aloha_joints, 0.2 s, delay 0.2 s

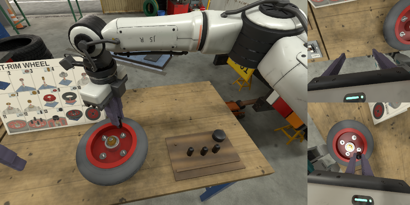R joints 101 2 -95 81 -79 87 -162, 436 59 1003, 0 0 -100, 87 -50 0, 18. L joints 116 85 -107 127 97 -95 43, 329 361 1002, 0 0 -100, 1 -100 0, 104. Torso joints 394. Base. Camera 149 -13 1363, 68 -11 -72, -16 -99 0
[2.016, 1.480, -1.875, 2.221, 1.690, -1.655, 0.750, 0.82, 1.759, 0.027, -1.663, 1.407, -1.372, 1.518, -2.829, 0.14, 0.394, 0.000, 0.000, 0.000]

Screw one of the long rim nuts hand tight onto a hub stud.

[2.016, 1.480, -1.875, 2.222, 1.689, -1.656, 0.750, 0.82, 1.704, 0.025, -1.703, 1.411, -1.420, 1.468, -2.824, 0.07, 0.394, 0.000, 0.000, 0.000]
